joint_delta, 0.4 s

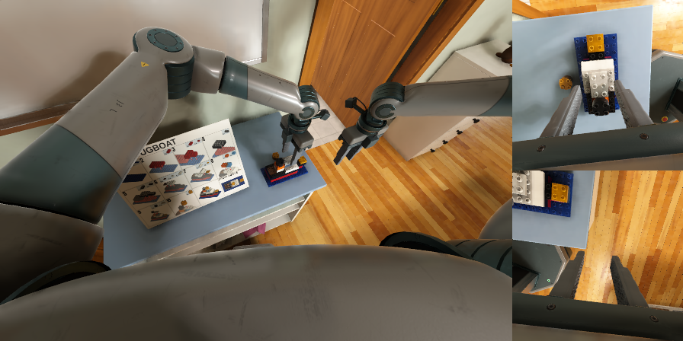R joints 99 64 -123 124 79 -67 44, 462 -363 149, 0 0 -100, 29 -96 0, 45. L joints 89 -9 -113 83 91 -67 22, 512 -173 117, 0 0 -100, -94 -34 0, 56. Torso joints 774. Base. Head -5 61. Camera 122 -9 721, 49 -4 -87, -9 -100 0

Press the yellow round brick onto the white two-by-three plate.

L516517508483525491761500 B500500500
